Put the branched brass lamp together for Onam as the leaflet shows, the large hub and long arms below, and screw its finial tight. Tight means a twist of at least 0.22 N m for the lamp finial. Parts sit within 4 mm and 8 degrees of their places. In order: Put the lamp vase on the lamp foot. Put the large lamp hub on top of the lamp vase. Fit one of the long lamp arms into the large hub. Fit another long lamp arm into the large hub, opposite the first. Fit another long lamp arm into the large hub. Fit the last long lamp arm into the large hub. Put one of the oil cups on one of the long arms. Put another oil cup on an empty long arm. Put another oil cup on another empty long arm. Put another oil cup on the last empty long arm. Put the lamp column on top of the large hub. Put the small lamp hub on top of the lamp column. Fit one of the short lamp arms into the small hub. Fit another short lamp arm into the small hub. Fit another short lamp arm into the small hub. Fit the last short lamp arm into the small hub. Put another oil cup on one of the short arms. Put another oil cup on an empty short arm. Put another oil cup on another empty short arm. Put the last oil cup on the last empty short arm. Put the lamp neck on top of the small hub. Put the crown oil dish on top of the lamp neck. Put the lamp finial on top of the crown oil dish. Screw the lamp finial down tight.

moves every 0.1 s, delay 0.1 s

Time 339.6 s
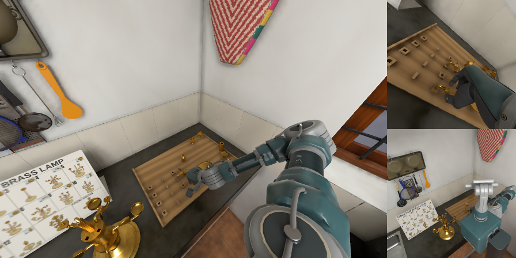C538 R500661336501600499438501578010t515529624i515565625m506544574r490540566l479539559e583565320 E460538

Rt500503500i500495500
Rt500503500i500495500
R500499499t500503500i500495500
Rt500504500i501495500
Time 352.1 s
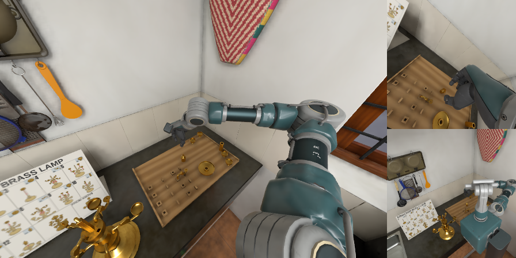C538 R483602356499600499437501577016t515525624i515569626m506543574r490540566l479539560e581550322 E460538

hold
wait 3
R499500498
R498499498
hold
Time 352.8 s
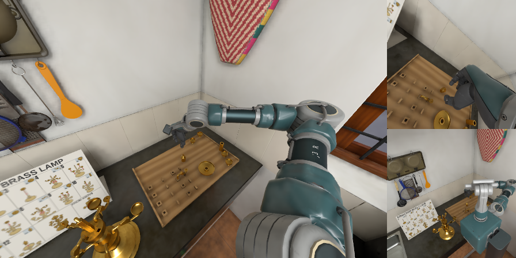C538 R483603357500600499438501578016t515525624i515569626m506543574r490540566l479539560e581550323 E460538

hold
hold
R500501498
R500506498e501505499
R500513498e501512499
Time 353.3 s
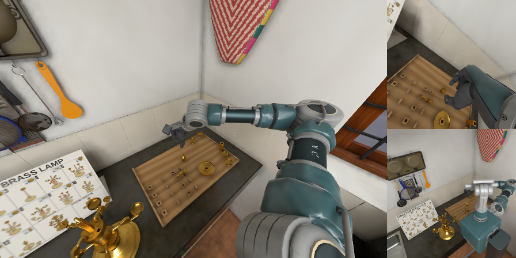C538 R483603357500600499438501578016t515525624i515569626m506543574r490540566l479539560e580550323 E460538

R500519498e501518499
R500522498e501521499
R500523498e501521499
R499521498e500521499
